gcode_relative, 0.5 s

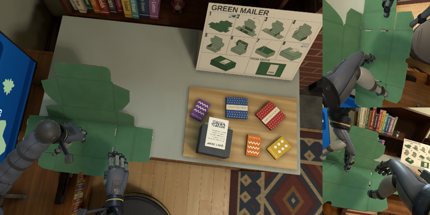R 427 73 239, 47 38 -80, 89 -18 43, 62, tips 15 8 124, 21 85 125, 4 85 125, -12 86 122, -27 88 109. L 476 239 226, -38 41 -83, -57 60 56, 96, tips 15 12 123, 21 -106 124, 4 -106 125, -12 -107 122, -27 -101 104. Base. Camera 431 -125 1214, 24 3 -97, 12 -99 0

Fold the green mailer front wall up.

T1 G91 G1 X-28.7 Y37.1 Z-6.9 A-12.9 B-14.4 C-4.0 S61.9
T2 G91 G1 X-0.1 Y0.0 Z-23.2
